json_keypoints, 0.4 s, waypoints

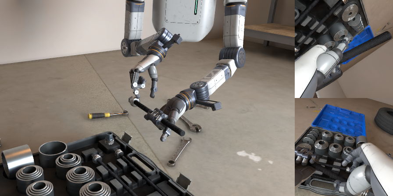R 378 -98 281, 39 17 -91, 58 -81 10, 23, tips 15 21 124, 15 74 125, 6 43 74, -10 40 66, -21 39 59. L 526 -67 279, 63 -67 39, -29 26 92, 0, tips 64 -96 79, 22 -42 57, 5 -43 52, -12 -42 49, -29 -43 58. Camera 1288 18 643, -92 -11 -38, -13 99 4
{"right": {"points": [330.9, -117.4, 390.0, 365.4, -80.2, 279.2, 390.2, -114.9, 283.5], "thumb": [15.5, 20.6, 124.0], "index": [15.2, 73.6, 125.4], "middle": [6.1, 43.4, 74.1], "ring": [-10.0, 40.4, 66.3], "little": [-21.5, 39.5, 59.2]}, "left": {"points": [450.2, 13.0, 231.9, 523.0, -64.8, 287.9, 528.8, -70.1, 269.5], "thumb": [64.0, -96.1, 79.0], "index": [22.2, -41.9, 56.8], "middle": [4.8, -43.3, 51.6], "ring": [-11.9, -42.2, 49.4], "little": [-28.7, -42.9, 57.8]}}

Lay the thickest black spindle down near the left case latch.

{"right": {"points": [325.9, -109.0, 390.3, 364.1, -71.7, 280.7, 385.8, -108.7, 284.2], "thumb": [15.5, 20.7, 124.0], "index": [15.2, 74.0, 125.4], "middle": [5.8, 44.0, 73.3], "ring": [-10.0, 40.4, 66.4], "little": [-21.2, 39.4, 58.6]}, "left": {"points": [450.4, 10.5, 231.9, 526.2, -65.6, 286.4, 531.4, -71.1, 267.9], "thumb": [64.5, -96.2, 80.0], "index": [22.4, -44.0, 56.7], "middle": [4.9, -45.2, 52.2], "ring": [-12.0, -43.2, 48.3], "little": [-28.9, -44.7, 57.3]}}
